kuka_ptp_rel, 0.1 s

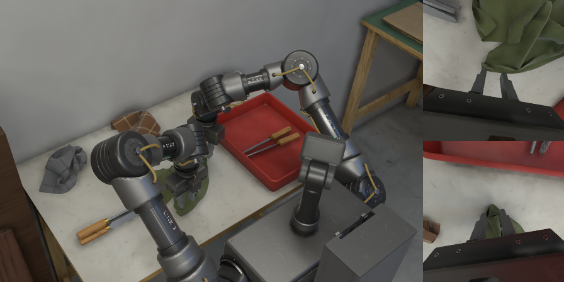R joints 129 6 -116 91 -67 38 65, 527 -74 46, 0 1 -100, -95 -32 0, 28. L joints 140 13 -115 122 -52 35 26, 398 91 48, 0 0 -100, 10 -100 0, 30. Torso joints 455. Base. Camera -387 659 1212, 56 -46 -69, -61 -79 3

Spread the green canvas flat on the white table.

L: PTP_REL {A1 -0.01, A2 -0.04, A3 0.08, A4 0.20, A5 0.06, A6 -0.28, A7 -0.01}
